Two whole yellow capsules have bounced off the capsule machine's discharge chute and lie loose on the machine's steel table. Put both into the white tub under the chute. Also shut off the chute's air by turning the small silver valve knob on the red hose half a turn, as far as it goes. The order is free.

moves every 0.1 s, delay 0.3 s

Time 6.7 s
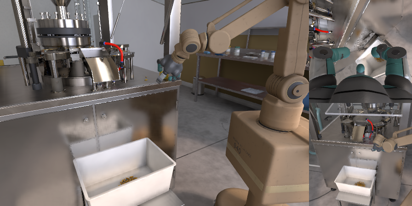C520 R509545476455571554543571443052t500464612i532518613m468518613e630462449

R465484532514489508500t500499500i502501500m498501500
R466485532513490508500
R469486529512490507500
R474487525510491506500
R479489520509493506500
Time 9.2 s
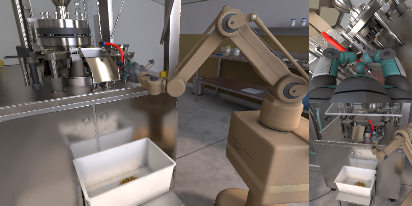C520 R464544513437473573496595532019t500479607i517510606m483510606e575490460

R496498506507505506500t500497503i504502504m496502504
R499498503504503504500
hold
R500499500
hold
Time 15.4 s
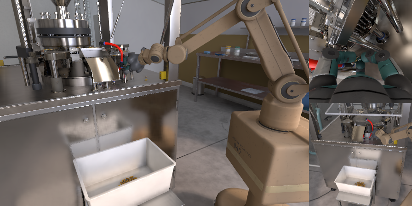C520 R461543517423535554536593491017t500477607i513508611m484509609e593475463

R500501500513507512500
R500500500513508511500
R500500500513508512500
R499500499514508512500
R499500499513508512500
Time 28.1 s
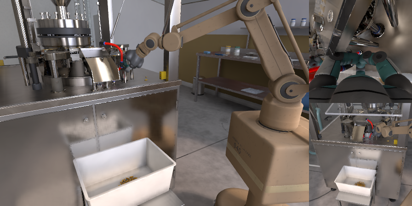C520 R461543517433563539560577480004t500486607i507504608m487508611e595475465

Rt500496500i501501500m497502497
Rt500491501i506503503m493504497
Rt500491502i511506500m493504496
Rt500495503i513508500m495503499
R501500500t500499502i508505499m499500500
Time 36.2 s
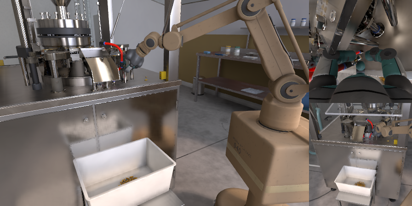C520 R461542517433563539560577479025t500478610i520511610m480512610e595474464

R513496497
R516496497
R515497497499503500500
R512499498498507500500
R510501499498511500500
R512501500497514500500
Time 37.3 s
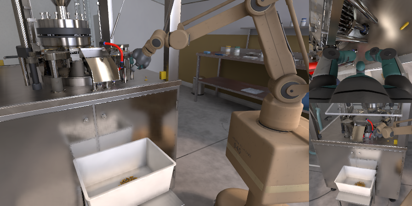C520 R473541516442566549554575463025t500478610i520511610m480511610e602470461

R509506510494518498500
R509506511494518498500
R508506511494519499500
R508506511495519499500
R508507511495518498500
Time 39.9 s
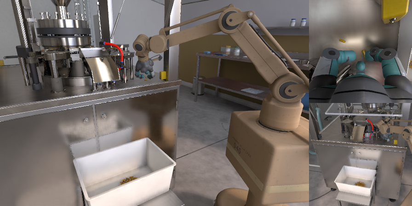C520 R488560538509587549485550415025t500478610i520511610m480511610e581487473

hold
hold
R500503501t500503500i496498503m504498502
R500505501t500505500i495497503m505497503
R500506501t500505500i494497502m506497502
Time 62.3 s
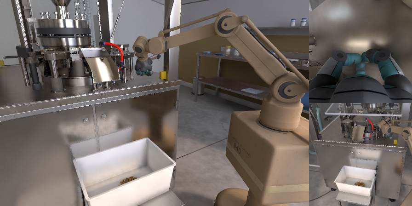C520 R486558551507580560490560421004t500491608i512507610m488507610e579491477

R494490455500494495500
R494491449500493495500
R495494445499491495500
R497498444499491496500
R497502445499490496500
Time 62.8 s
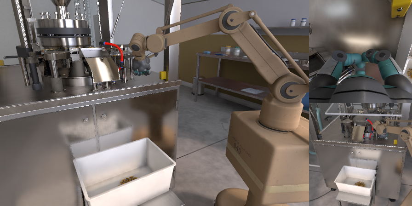C520 R483553532507579561502561421004t500491608i512507610m488507610e580487469

R497507445498489496500
R496514447497489497500
R494520450497489498500
R492528453496488498500
R491533457496488498500
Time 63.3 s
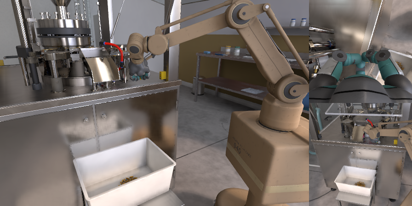C520 R480554502502580560521558422004t500491608i512507610m488507610e582482458

R491537461496488499500
R490540464495488499500
R489543467495489499500
R489545469495489499500
R489545471496489499500
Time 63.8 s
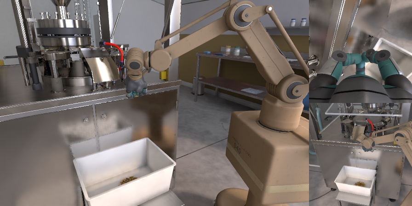C520 R476571478491584554540553425004t500491608i512507610m488507610e579484450

R490545472495489500500
R489547473495489500500
R490547474495490500500
R489547475495490499500
R490547476496490499500
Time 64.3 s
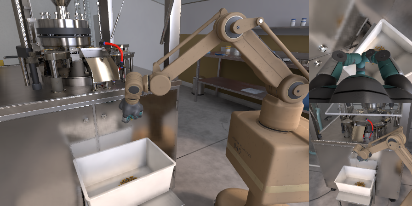C520 R470596462482588545555546431004t500491608i512507610m488507610e570494445

R489548476496489500500
R489548475495489500500
R489548477495490500500
R489548478495490500500
R489546478495490499500
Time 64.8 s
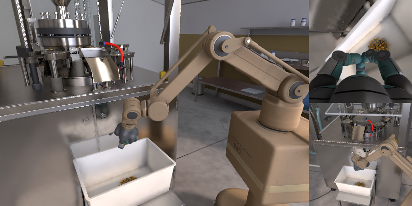C520 R464622448475591534569541440004t500491608i512507610m488507610e560510440

R489543480496490499500
R491537484496492500500
R493531487497494500500
R494523490497495500500
R495516493498496500500
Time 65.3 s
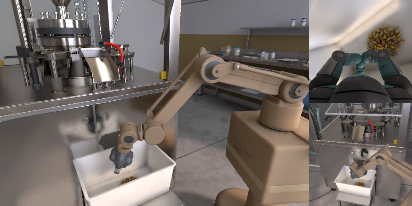C520 R458647437471593522579536450004t500491608i512507610m488507610e552531437

R498508497
hold
hold
hold
hold
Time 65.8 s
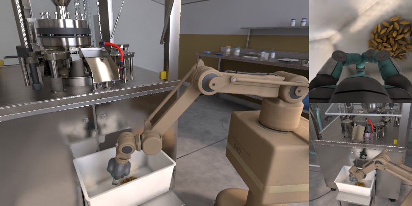C520 R455657433470594517582534455004t500491608i512507610m488507610e551542436

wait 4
Rt500499500m501500499
Rt500493501i503502499m497502499
Rt500487502i508504500m491505501
Rt500488501i509505499m489506501
Rt500489501m492505500
Ri505503500
hold
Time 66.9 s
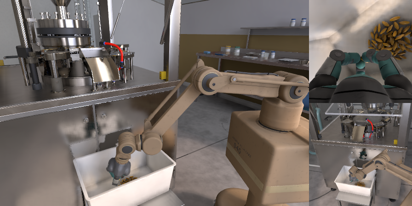C520 R455657433470594517582534455008t500488608i513508610m487508610e551542436

hold
R502496501
R505489501499499501500
R508480501499499502500
R509472502499500502500
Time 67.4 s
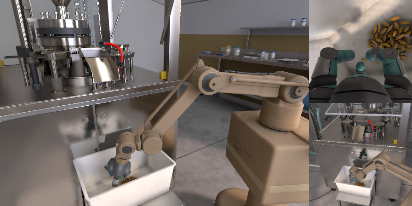C520 R455657433470594517582534455029t500475610i522512609m478513610e551542436

R509466502499500502500
R508460501499499502500
R505455501499499501500
R501453500
R497453500500500499500
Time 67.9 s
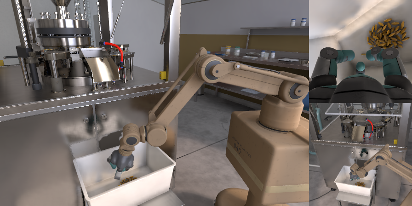C520 R458647434468593515582536455030t500475610i522513610m478513610e553528437

R494453499501501499500
R492456499501501498500
R492462498501501498500
R493468499
R494474499501500499500
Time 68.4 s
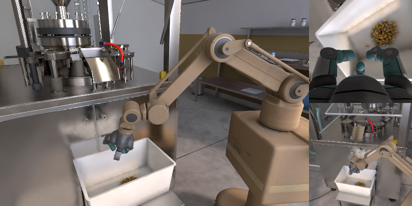C520 R459620434467593514582536455030t500475610i522513610m478513610e560510438

R496482500
R498492500
R499498500
hold
hold
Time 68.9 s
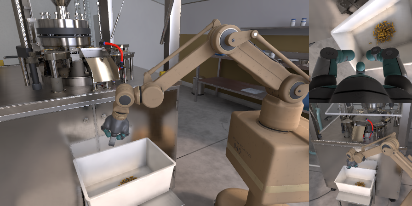C520 R456605433470594516583534455030t500475610i522513610m478513610e564504438

hold
hold
hold
hold
hold
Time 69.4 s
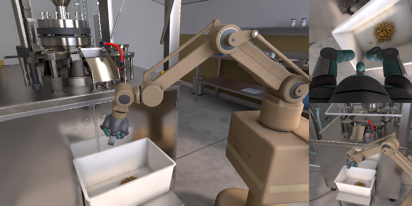C520 R455604433470594516582534455030t500475610i522513610m478513610e564504438

hold
hold
hold
hold
hold
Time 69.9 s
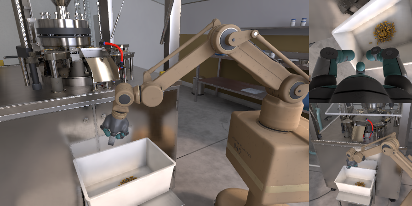C520 R455604433470594516582534455030t500475610i522513610m478513610e564504438

done
